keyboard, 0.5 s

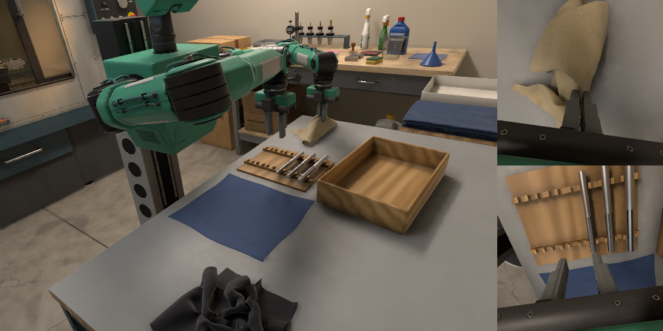R 58 376 892, 0 100 -1, 80 0 -61, 34. L 254 449 1173, 1 100 0, 82 -1 -57, 3. Base. Camera 514, -3 48 88, 100 6 0

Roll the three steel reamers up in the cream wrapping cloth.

L> d10 f16 s7 x3
